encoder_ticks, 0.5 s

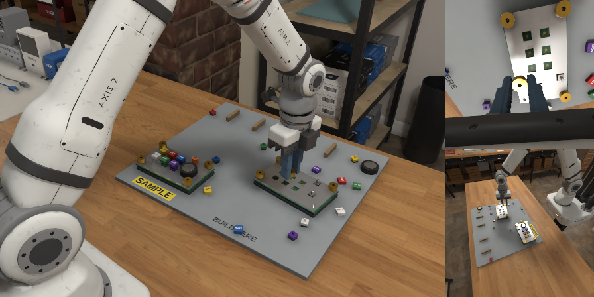R joints 11 33 106 0 41 -91, 571 -99 945, 0 0 -100, 98 -17 0, 20. Torso joints 539. Base. Camera -94 -450 1508, 64 52 -57, 63 -78 0
2174,2425,3254,2050,2514,1011,20,539,0,0,2048

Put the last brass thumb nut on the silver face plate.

2242,2428,3241,2041,2520,315,9,539,0,0,2048
